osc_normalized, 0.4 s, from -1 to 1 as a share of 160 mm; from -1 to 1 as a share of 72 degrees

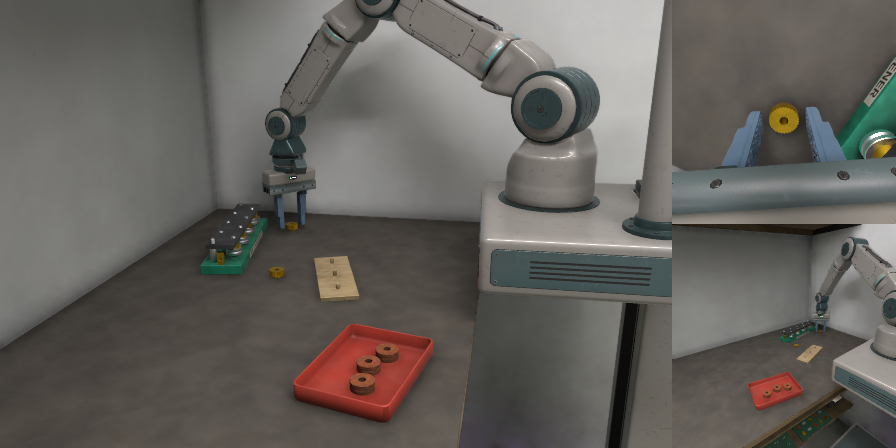R 591 -211 821, 0 0 -100, 77 64 -1, 40. Base. Camera 169 1090 1252, 23 -92 -31, -97 -23 -3

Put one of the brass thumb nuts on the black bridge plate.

[-0.001, -0.002, -0.008, 0.000, 0.000, 0.000, 1.00, 0.000, 0.000, 0.000]
